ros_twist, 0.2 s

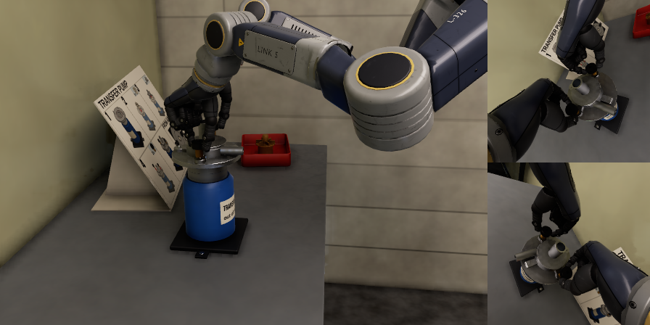R 599 -68 230, 0 1 -100, 84 54 0, 14, tips 15 25 125, 15 64 126, 6 45 63, -10 43 56, -22 42 51. L 604 42 231, 1 0 -100, -77 63 -1, 14, tips 16 -27 125, 15 -65 126, 6 -45 62, -10 -43 56, -22 -41 51. Base. Camera 420 915 538, 11 -92 -37, -99 -10 -2

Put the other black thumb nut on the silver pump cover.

right_twist: {linear: {x: 0.006, y: -0.022, z: 0.004}, angular: {x: 0.00, y: 0.00, z: 0.00}}
right_gripper: {position: 0.018}
right_thumb: {thumb_x: -0.001, thumb_y: -0.016, thumb_z: 0.001}
right_index: {index_x: -0.002, index_y: 0.015, index_z: 0.001}
right_middle: {middle_x: 0.000, middle_y: 0.000, middle_z: 0.000}
right_ring: {ring_x: 0.000, ring_y: 0.000, ring_z: 0.000}
right_little: {little_x: 0.000, little_y: 0.000, little_z: 0.000}
left_twist: {linear: {x: 0.007, y: 0.011, z: 0.006}, angular: {x: 0.00, y: 0.00, z: 0.00}}
left_gripper: {position: 0.017}
left_thumb: {thumb_x: 0.000, thumb_y: 0.015, thumb_z: 0.001}
left_index: {index_x: -0.002, index_y: -0.016, index_z: 0.001}
left_middle: {middle_x: 0.000, middle_y: 0.000, middle_z: 0.000}
left_ring: {ring_x: 0.000, ring_y: 0.000, ring_z: 0.000}
left_little: {little_x: 0.000, little_y: 0.000, little_z: 0.000}
cmd_vel: {linear: {x: 0.000, y: 0.000}, angular: {z: 0.00}}
